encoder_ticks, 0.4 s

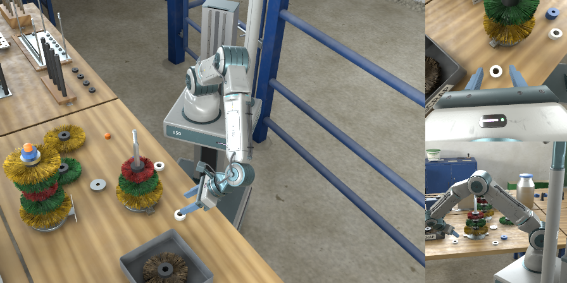R joints -36 44 -10 90 -38 69 -51, 582 122 869, 11 -70 -71, -99 -17 1, 59. Torso joints 441. Base. Camera 1478 436 1944, -73 -20 -65, -30 95 5
1637,2549,1932,3071,1614,2828,1471,59,441,0,0,2048

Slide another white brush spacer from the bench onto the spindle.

1635,2565,1935,3061,1616,2825,1478,59,441,0,0,2048
